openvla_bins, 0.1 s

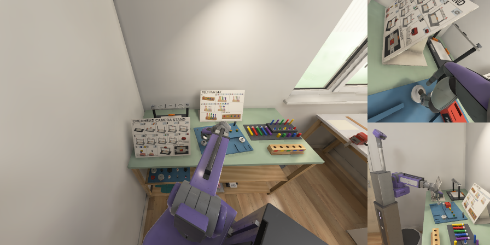R 165 132 979, 0 73 69, -75 -45 48, 9, tips 16 28 121, 16 67 123, 6 36 86, -9 31 77, -18 32 69. Base. Head -49 44. Camera 1667, 0 -73 -69

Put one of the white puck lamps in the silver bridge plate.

128 128 128 128 128 128 55 128 128 128 128 128 128 128 128 128 128 128 128 128 128 128 128 128 128 128 128
